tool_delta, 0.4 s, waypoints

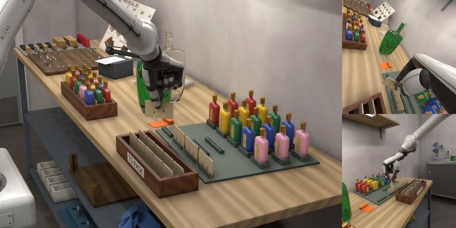R -36 593 1702, 5 99 9, 37 -11 92, 0, tips 21 57 176, 24 76 178, 9 64 89, -15 60 80, -31 59 73. Base. Camera 742, 0 35 94, 100 0 0

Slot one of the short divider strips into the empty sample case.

R503446496499506450500t501510497i501491497m500500500r500501499l501500500 B500500500
